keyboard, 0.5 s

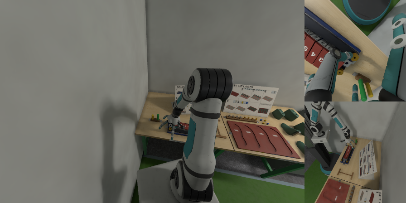R 159 757 479, -10 99 -4, -91 -8 40, 133, tips 0 -24 146, 112 -36 129, 59 80 140, -59 80 140, -111 -36 130. Base. Camera 1634, 0 69 72, 100 0 0

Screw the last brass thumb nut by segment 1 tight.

> r62 s7 i2 e36 l6 z19 middle 6 8 -6 ring -5 7 -5
